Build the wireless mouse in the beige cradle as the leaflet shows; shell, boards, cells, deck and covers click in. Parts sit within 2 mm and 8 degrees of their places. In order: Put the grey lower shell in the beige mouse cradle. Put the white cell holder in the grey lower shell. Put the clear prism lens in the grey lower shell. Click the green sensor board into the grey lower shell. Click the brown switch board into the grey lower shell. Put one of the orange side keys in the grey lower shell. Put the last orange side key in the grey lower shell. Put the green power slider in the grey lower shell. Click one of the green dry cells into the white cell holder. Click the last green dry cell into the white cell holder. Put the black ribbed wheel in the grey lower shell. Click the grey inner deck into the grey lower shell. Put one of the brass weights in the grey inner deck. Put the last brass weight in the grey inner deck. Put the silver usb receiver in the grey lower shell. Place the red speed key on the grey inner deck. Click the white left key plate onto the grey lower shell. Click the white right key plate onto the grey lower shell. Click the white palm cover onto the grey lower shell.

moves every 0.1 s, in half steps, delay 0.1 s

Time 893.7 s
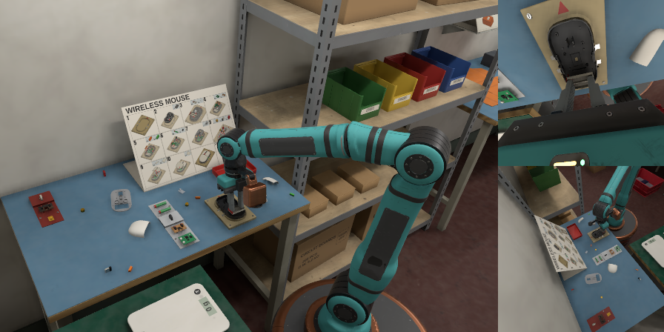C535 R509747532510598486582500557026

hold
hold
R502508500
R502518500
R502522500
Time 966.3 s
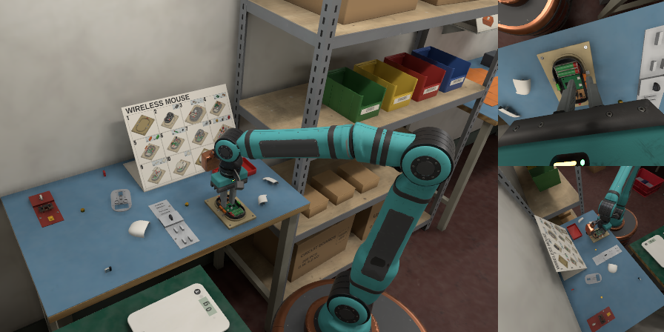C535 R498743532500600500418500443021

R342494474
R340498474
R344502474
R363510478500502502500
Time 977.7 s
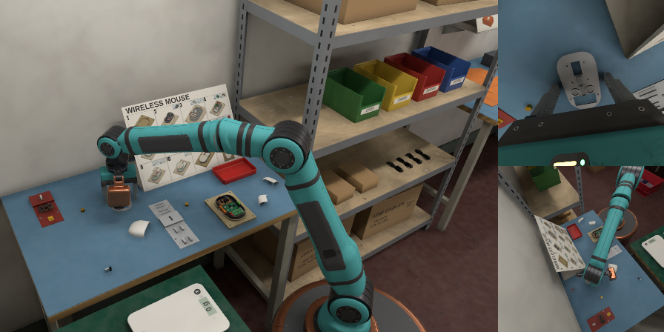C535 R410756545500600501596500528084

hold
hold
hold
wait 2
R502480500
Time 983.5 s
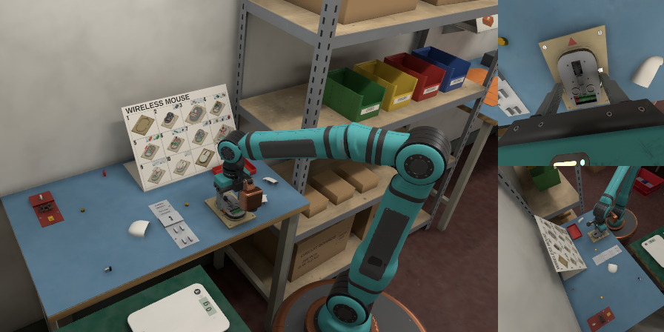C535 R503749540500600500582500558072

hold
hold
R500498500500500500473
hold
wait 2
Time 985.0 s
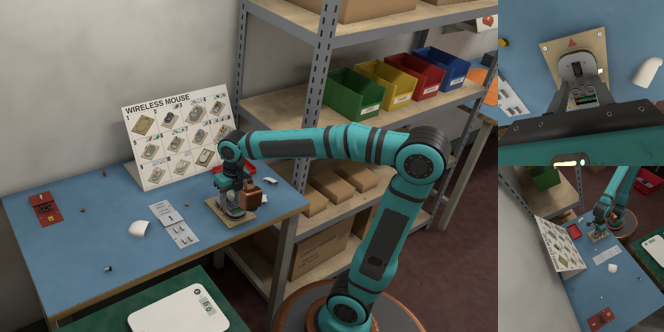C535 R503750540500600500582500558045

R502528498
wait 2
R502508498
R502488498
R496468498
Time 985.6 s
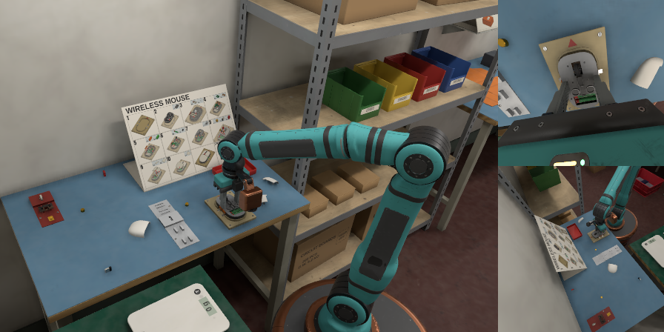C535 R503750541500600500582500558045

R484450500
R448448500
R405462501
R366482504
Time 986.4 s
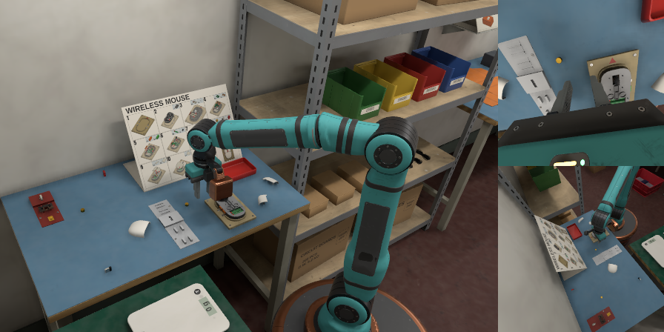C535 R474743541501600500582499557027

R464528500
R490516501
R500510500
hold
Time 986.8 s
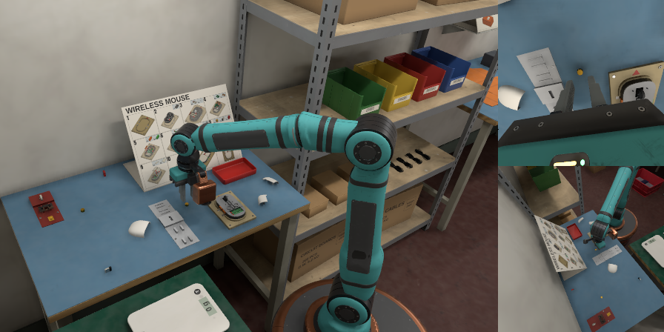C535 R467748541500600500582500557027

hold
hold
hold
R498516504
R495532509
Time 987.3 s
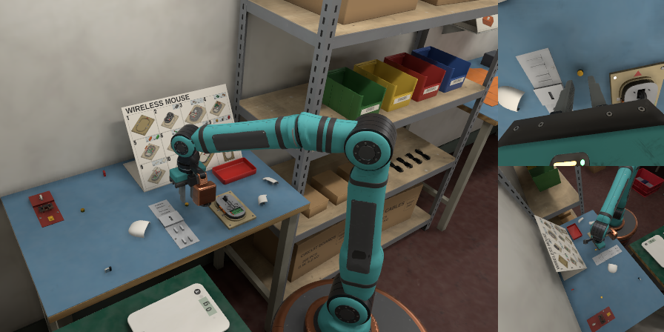C535 R467748541500600500582500558027

R495542509
R497534506
R500520502
R502508500
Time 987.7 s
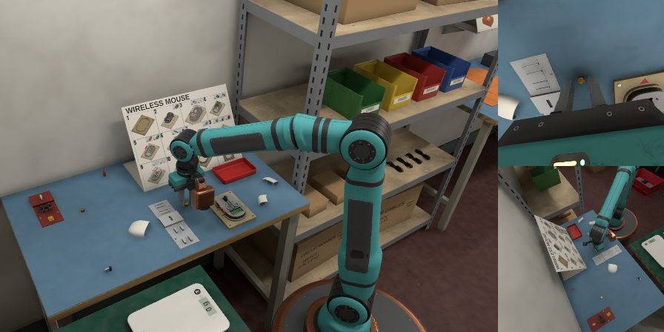C535 R466754543500600500582500558027

hold
hold
R502498500500500500480
hold
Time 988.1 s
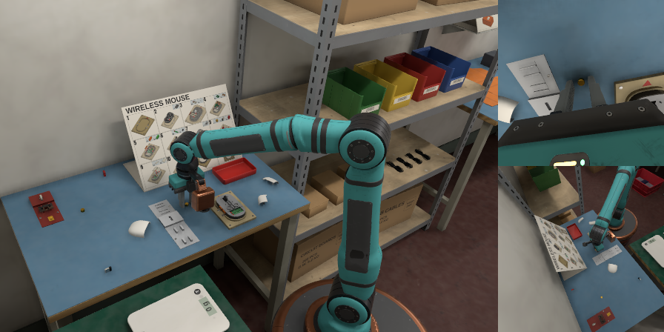C535 R466756543500600500582500558027

hold
hold
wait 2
R502480500
R506462499
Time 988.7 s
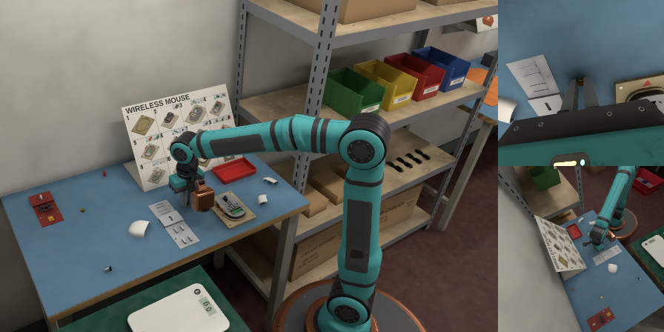C535 R466756543500600500582500558012

R526440495
R553428488
R590436479
R620454472
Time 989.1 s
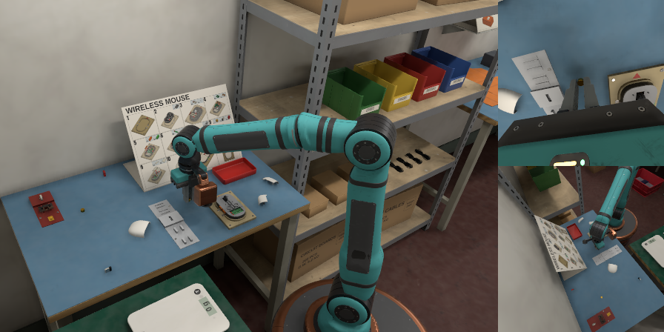C535 R471747542500600500582500557012

R637480470
R639494468
R622508474
R598516479
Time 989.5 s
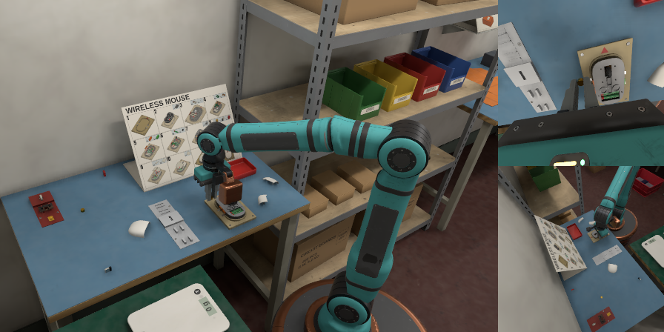C535 R493743537499600500582500558012

R561520487
R531518492
R510512497
hold
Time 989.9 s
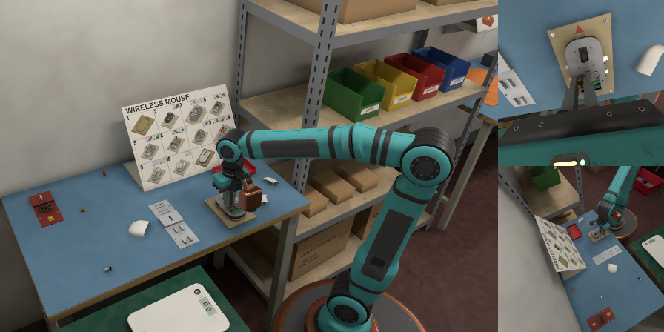C535 R503746535500600500582500558012

hold
hold
R502500500
R502504500
R502506500
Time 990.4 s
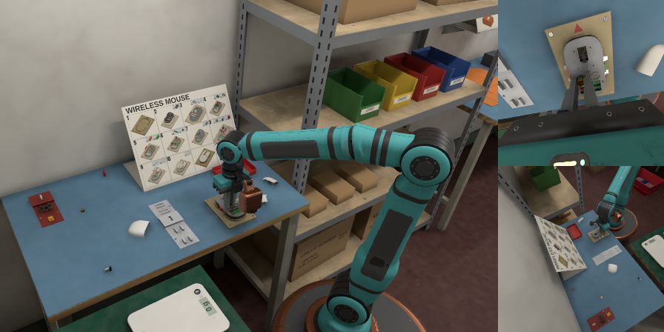C535 R503747535500600500582500558012

R502506498
R502504498
R502504498
R502504500
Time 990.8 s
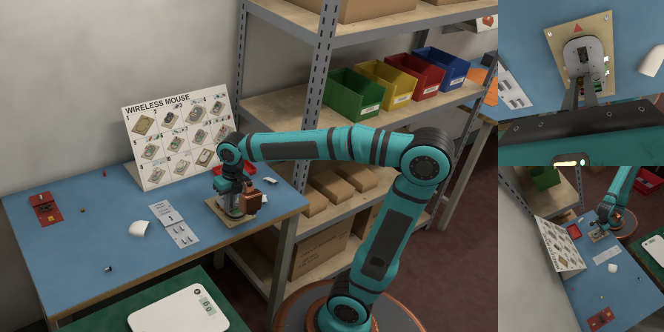C535 R503748535500600500582500557012

hold
hold
hold
R502498500500500500510
R502498500500500500505
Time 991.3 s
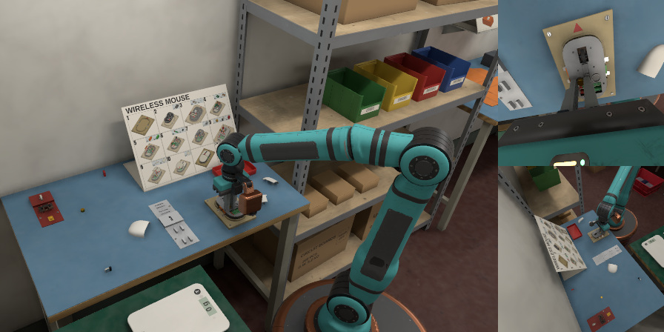C535 R503749535500600500582500558012

hold
hold
R502496498
R502484498
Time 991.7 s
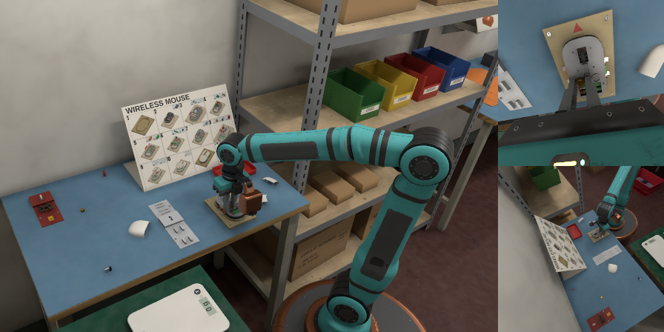C535 R503749535500600500582500558017

R496470498
R476462499
R447464496
R407474493
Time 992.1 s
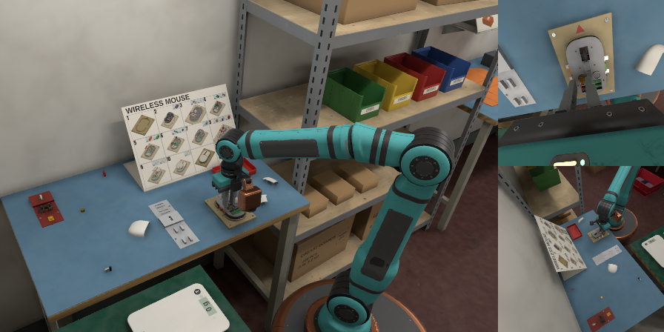C535 R500744535500600500582500557017

R374482490500500500510
R352490491
R344494490
R344498488
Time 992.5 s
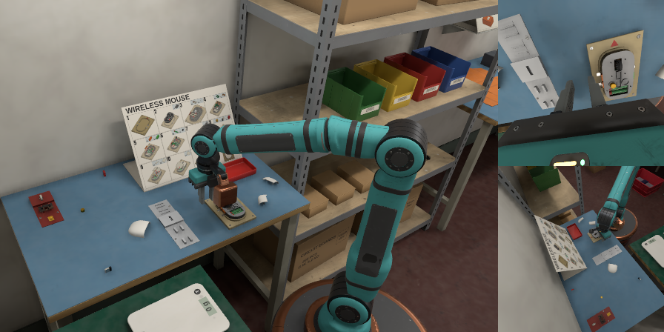C535 R480742533501600500582499557027

R344498488
R344498488
R342498490
R344498488
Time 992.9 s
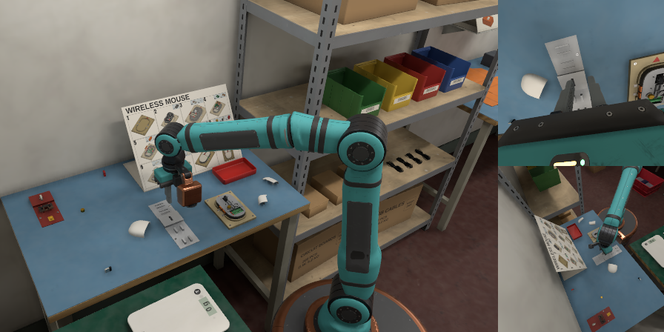C535 R451742531501600500582499557027

R344498490
R344498488
R344498490
R344500490
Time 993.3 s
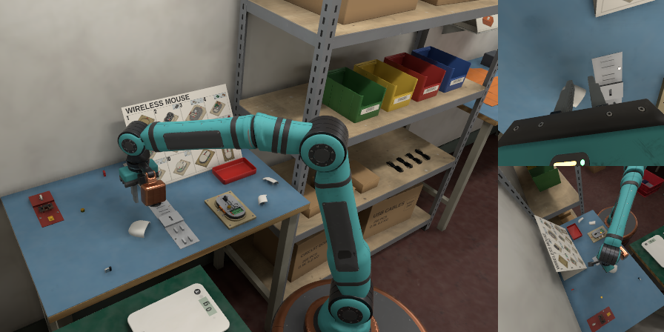C535 R428742530501600500582499557027

R344500490
R344502492
R350506491
R370516491
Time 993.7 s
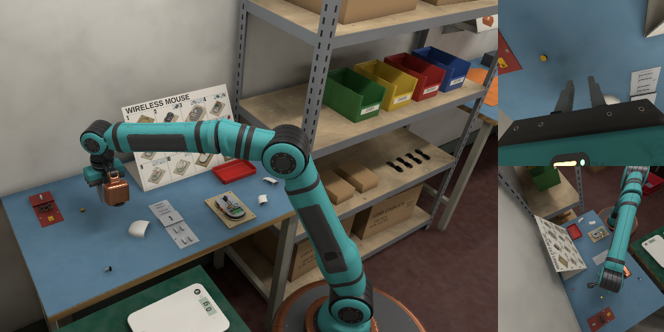C535 R398742528501600500582499557027

R397526494
R437528497
R470524499
R494514501
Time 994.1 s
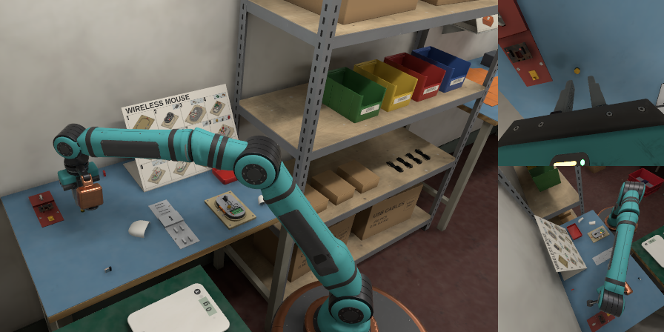C535 R384747527501600500582499557027

R502504500
hold
R502500500
hold
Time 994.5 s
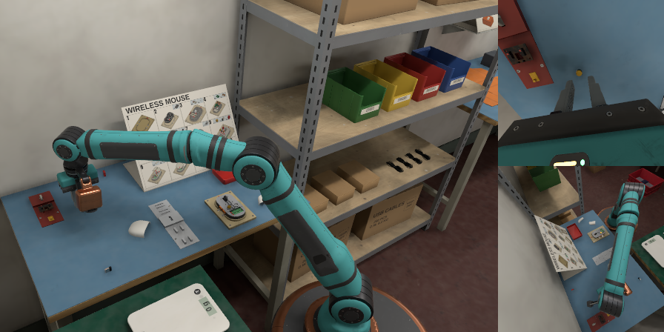C535 R384748527500600500582500557027

hold
R502496502
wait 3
R504496502
hold
hold
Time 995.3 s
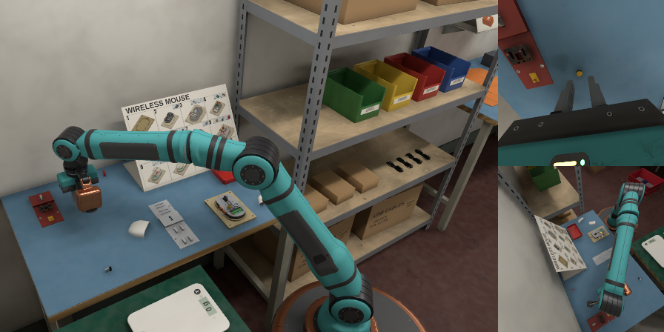C535 R384748527500600500582500557027

R497514506
R493532509
R493540509
R496534504
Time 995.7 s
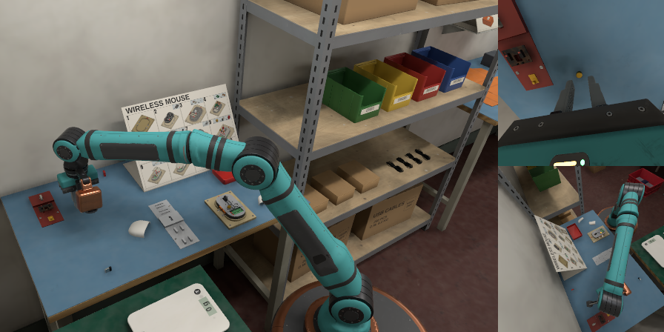C535 R383752528500600500582500557027

R500518502
hold
hold
R502498500500500500480
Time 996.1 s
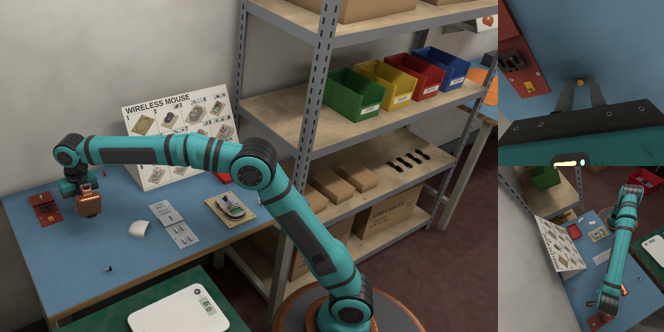C535 R383755528500600500582500557027

hold
hold
hold
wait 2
R504478502
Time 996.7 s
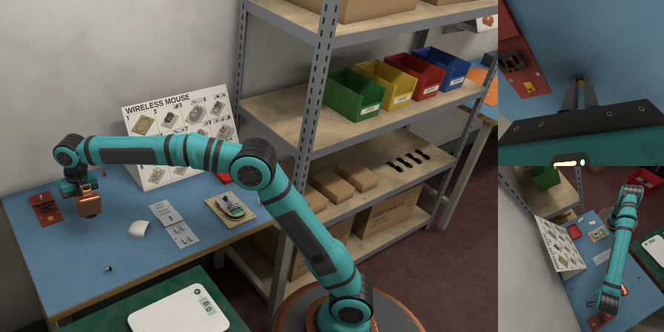C535 R383755528500600500582500557012

R510456503
R535432504
R567424506
R608436510
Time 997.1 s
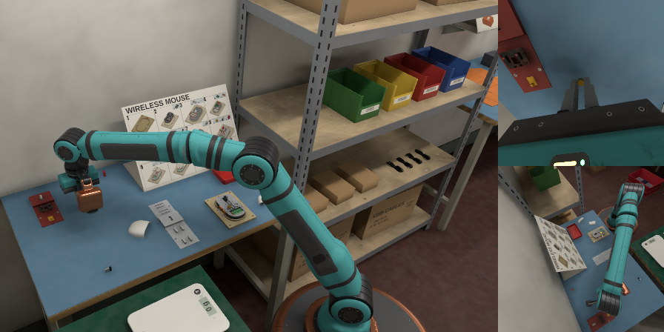C535 R387747528500600500582500558012

R640456512
R659478514
R667490515
R667496515
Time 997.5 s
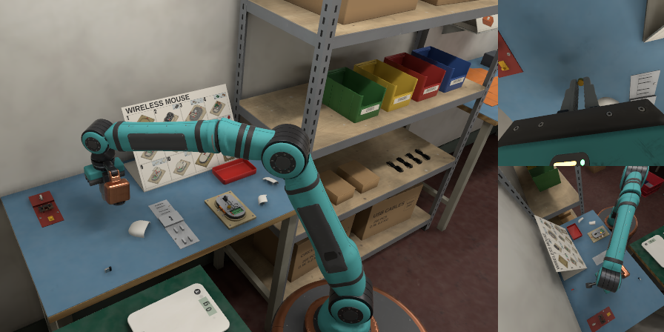C535 R408742530500600500582500558012

R667498517
R667496515
R667496515
R669496515
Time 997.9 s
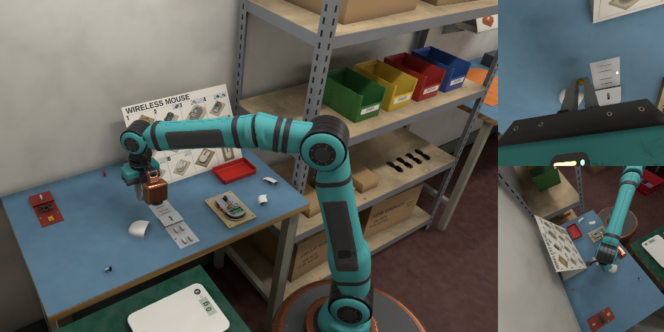C535 R438742533500600500582500558012

R669498515
R669498515
R667498515
R667496515
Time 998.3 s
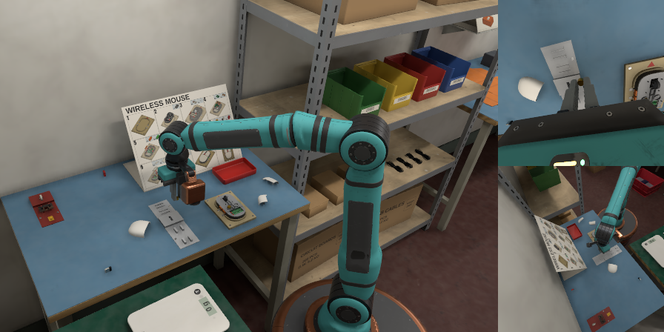C535 R466742536500600500582500558012

R667496515
R667498515
R661500514
R642508512
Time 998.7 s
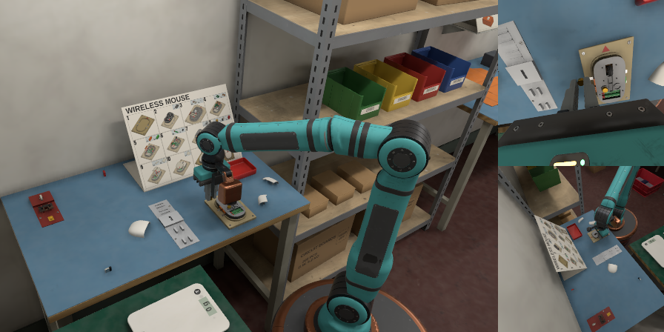C535 R493742538499600500582501558012

R616514509
R573518508
R539518504
R512512503
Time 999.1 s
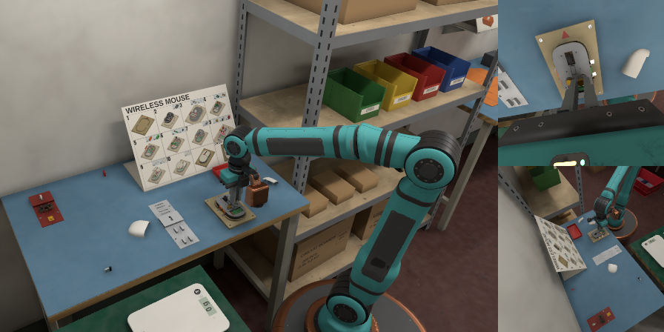C535 R508745539500600500582500557012

R504506500
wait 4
R500498498
hold
R500500498
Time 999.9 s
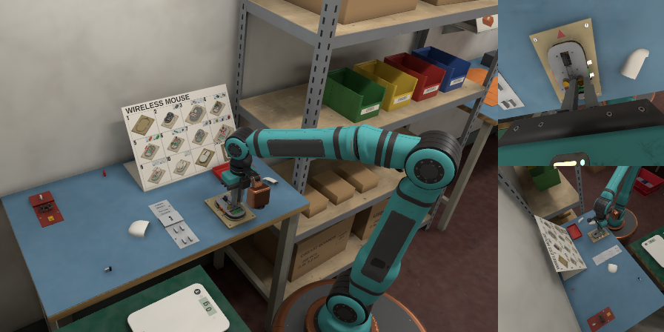C535 R509746539500600500582500557012

hold
hold
R502502498
R502504498
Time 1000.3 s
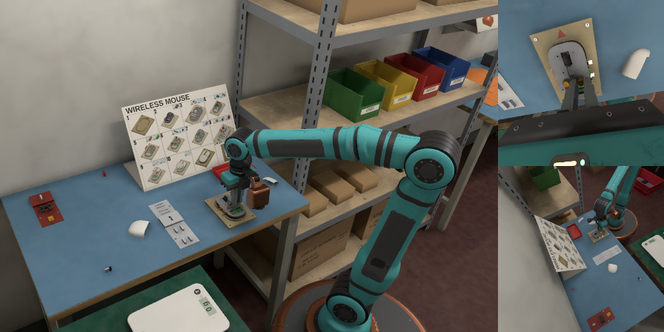C535 R509746539500600500582500557012

R502506498
R502506498
R502506498
R502506500
